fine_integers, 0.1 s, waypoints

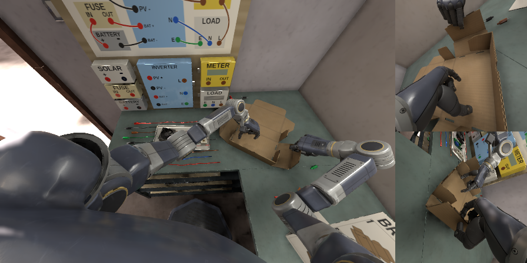R 530 -323 94, 35 -8 -93, 22 98 0, 0, tips 20 36 105, 21 50 107, 6 45 62, -10 43 55, -22 43 50. L 565 -102 35, -8 -3 -100, -32 95 0, 48, tips 15 -4 124, 15 -90 125, 7 -44 74, -10 -40 65, -21 -39 59. Base. Head 20 55. Camera 102 24 664, 53 20 -83, 35 -94 0
53028,-32331,9380,3017,27617,-577,0,1996,3595,10506,2141,5005,10670,616,4518,6205,-982,4291,5536,-2205,4265,5022,56531,-10156,3455,4923,-30189,217,4808,1533,-391,12448,1539,-9028,12523,653,-4369,7394,-965,-3983,6501,-2141,-3877,5918,0,0,0,3569,9681

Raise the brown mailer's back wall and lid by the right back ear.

53873,-34799,9361,2198,27679,-492,0,2012,4491,10109,2165,4114,10180,612,4523,6289,-998,4266,5563,-2205,4163,5022,56099,-12639,3068,5633,-30036,229,4988,1540,-234,12407,1541,-9132,12508,653,-4375,7416,-967,-4043,6617,-2117,-3921,5927,7,-1,3,3493,9677
